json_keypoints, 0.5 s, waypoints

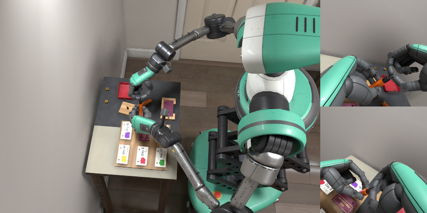R 502 -25 847, -6 44 -89, 94 33 9, 0, tips 18 36 106, 19 54 108, 6 43 73, -10 40 65, -22 39 59. L 497 1 820, 15 -87 -46, -98 -17 0, 9, tips 16 -33 125, 25 -57 126, 7 -57 126, -10 -42 57, -20 -38 54. Base. Camera 381 687 1988, 3 -52 -85, -99 -11 4
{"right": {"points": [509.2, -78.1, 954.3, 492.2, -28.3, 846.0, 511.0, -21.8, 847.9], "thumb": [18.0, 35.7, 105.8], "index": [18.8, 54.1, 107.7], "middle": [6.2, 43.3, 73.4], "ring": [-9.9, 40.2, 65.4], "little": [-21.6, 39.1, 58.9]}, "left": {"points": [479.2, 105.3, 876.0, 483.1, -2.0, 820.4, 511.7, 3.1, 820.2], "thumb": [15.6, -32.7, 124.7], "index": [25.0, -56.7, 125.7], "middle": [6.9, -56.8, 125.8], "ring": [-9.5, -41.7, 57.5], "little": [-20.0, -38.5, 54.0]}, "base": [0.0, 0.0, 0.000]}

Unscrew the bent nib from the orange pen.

{"right": {"points": [510.5, -78.2, 955.2, 494.6, -30.4, 845.8, 511.0, -19.7, 849.9], "thumb": [20.0, 56.4, 93.0], "index": [23.3, 34.1, 92.9], "middle": [6.3, 43.4, 67.6], "ring": [-9.8, 40.1, 59.9], "little": [-20.4, 39.8, 53.9]}, "left": {"points": [479.2, 105.3, 876.0, 487.6, -1.1, 820.4, 507.3, 2.3, 820.3], "thumb": [21.3, -74.7, 102.7], "index": [19.0, -35.3, 114.9], "middle": [4.4, -35.0, 113.0], "ring": [-9.6, -41.6, 57.4], "little": [-19.3, -38.5, 54.5]}, "base": [0.0, -0.1, 0.000]}
